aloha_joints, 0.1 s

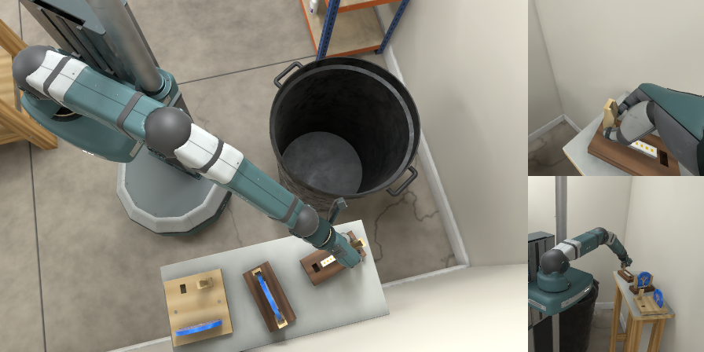R joints -90 75 52 7 43, 31 802 951, -41 27 -87, 55 84 0, 10, tips 15 28 124, 15 64 125, 7 44 71. Torso joints 773. Base. Camera 216 631 1994, -23 -13 -97, -47 88 -1
[-1.565, 1.313, 0.899, 0.127, 0.746, 0.11, 0.015, 0.028, 0.124, 0.015, 0.064, 0.125, 0.007, 0.044, 0.071, 0.773, 0.000, 0.000, 0.000]

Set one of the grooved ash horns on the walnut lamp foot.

[-1.564, 1.317, 0.894, 0.129, 0.746, 0.10, 0.015, 0.028, 0.124, 0.015, 0.064, 0.125, 0.007, 0.044, 0.071, 0.773, 0.000, 0.000, 0.000]
